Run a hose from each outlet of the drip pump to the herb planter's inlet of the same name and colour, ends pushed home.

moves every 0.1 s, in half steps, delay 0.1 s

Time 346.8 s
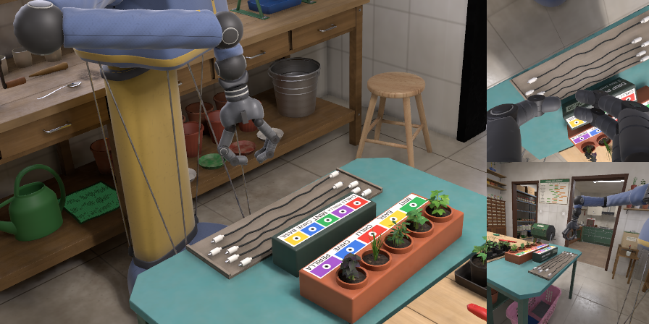C529 R485729655513598489599487506021t500477658i515521660m485521660e372622640

R453522476506540498500e448518514
R456520477506536498500e452516513
R458516479504534499500
R460516482504532499500
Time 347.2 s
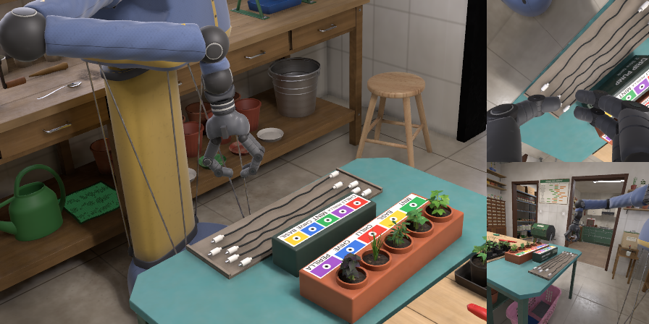C529 R476734650512599489597486481021t500477658i515521660m485521660e362625643

R463512485504528499500
R466510487502526499500
R470508487502522499500
R474508488503520501500
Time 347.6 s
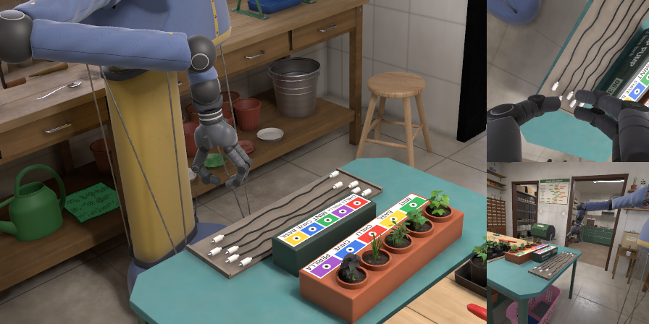C529 R468737646511599490590486459021t500477658i515521660m485521660e355626645

R478506491501516502500
R481504494500512500500
R486502496500510500500
R490498497500508500500
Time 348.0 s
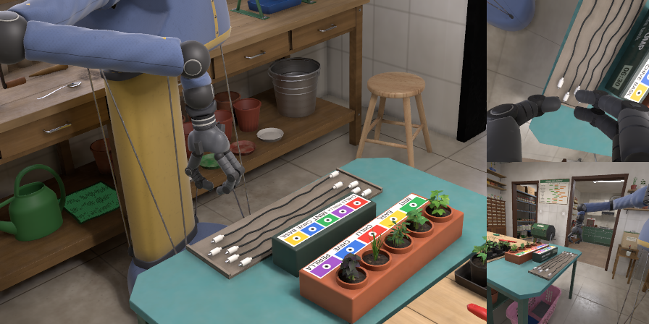C529 R464739644509599490586487450021t500477658i515521660m485521660e352627647

R496498499
hold
hold
R499534503
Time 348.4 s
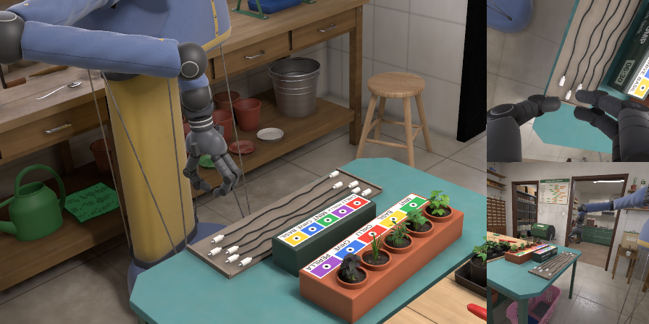C529 R463739643509599489584487448021t500477658i515521660m485521660e352627647

R499572503
R499590504
R499582504
R498550505
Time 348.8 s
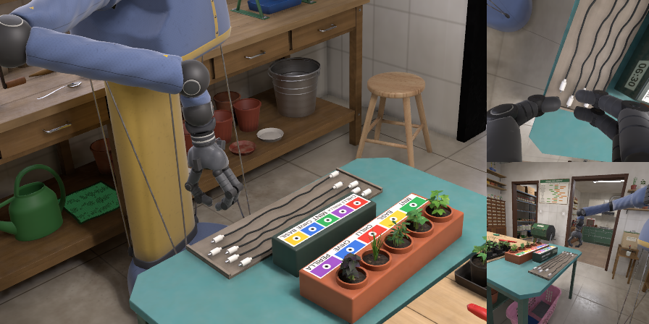C529 R463757643508599490584488448021t500477658i515521660m485521660e356631645

hold
hold
hold
R501498502
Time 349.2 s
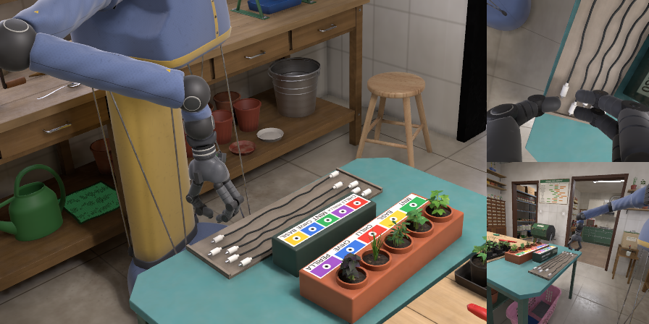C529 R463759643509599489584487448021t500477658i515521660m485521660e356631645

hold
R503498501
hold
hold
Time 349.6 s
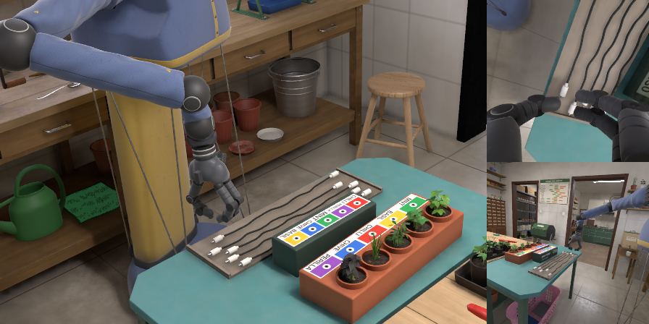C529 R463759643509599489584487448021t500477658i515521660m485521660e356631645

hold
R501520504
R501542504499498498500
R500548506
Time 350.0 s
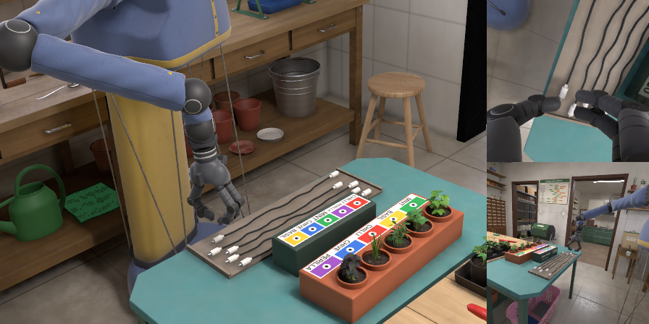C529 R463764643509599490585487448021t500477658i515521660m485521660e358632645

R499544504
R498536505
R499524504500498500500
R499518504
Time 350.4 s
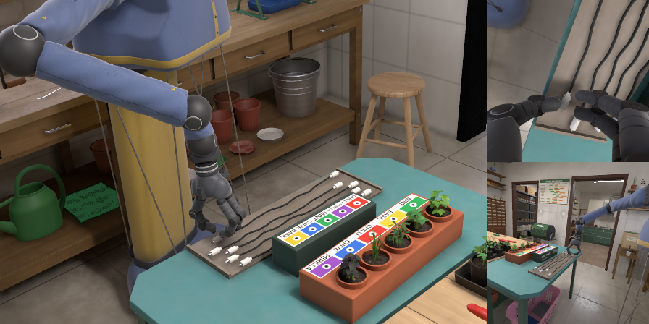C529 R463773644509599490585487449021t500477658i515521660m485521660e360635644

R499516503
R499510503
hold
hold
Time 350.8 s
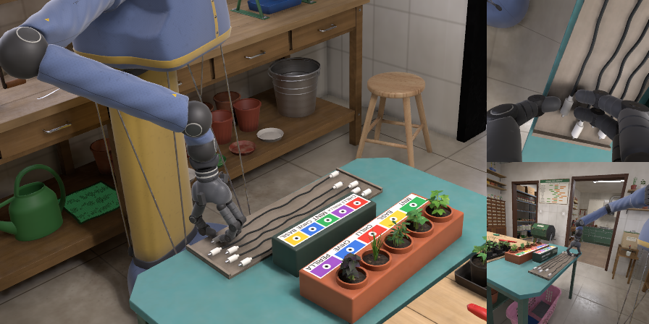C529 R463775644509599490585487449021t500477658i515521660m485521660e361636644

hold
hold
hold
R499494503
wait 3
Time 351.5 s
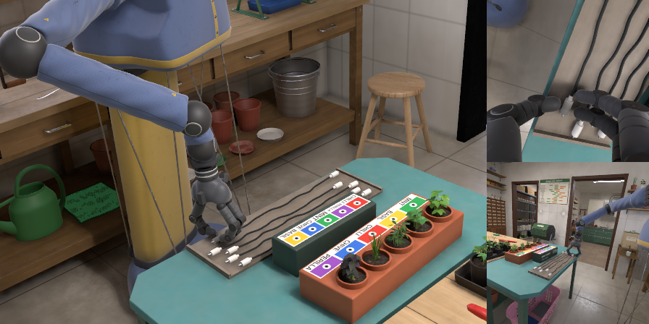C529 R463775644509599490585487449021t500477658i515521660m485521660e361636644

Rt500506500i500495500m500495500
hold
Ri500495500m500495500
Rt500503500i500495500m500495500
Rt500503500i500495500m500495500
